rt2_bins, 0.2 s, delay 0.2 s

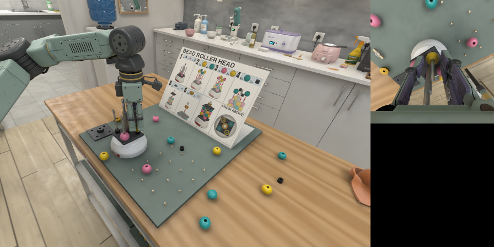R 629 -105 122, 0 0 -100, -67 -74 0, 35. Base. Camera 300 -506 470, 69 44 -57, 57 -82 6

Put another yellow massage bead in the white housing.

0 128 128 161 128 128 128 180 128 128 128
